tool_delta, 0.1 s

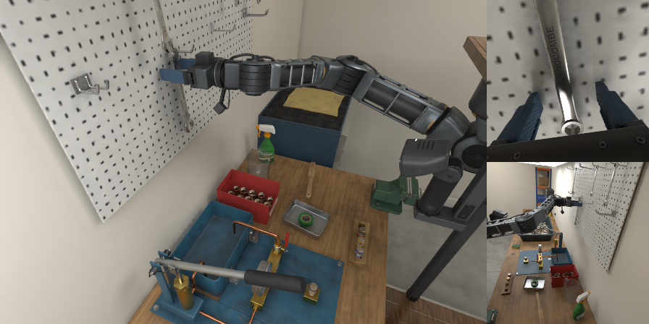R -182 243 699, -91 4 40, -40 0 -91, 74. Camera 917, -1 62 78, 100 2 0

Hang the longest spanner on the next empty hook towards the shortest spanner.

R500500499500500500460
